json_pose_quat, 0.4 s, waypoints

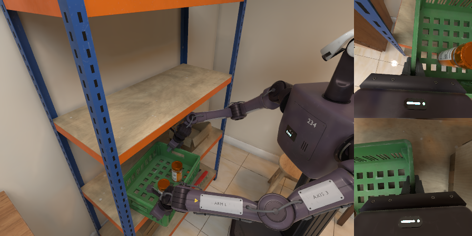R 586 -413 105, 39 -28 -88, -58 -81 0, 10. L 697 -12 105, 40 -29 -87, -58 -81 0, 10. Camera 667 507 941, -12 -83 -55, -99 14 0
{"right": {"position": [0.586, -0.413, 0.105], "rotation": [0.077, 0.923, -0.297, 0.233], "gripper": 0.010}, "left": {"position": [0.697, -0.012, 0.105], "rotation": [0.080, 0.920, -0.296, 0.244], "gripper": 0.010}}

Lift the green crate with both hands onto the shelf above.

{"right": {"position": [0.478, -0.299, 0.120], "rotation": [0.091, 0.900, -0.360, 0.228], "gripper": 0.000}, "left": {"position": [0.643, 0.082, 0.121], "rotation": [0.095, 0.897, -0.359, 0.239], "gripper": 0.000}}
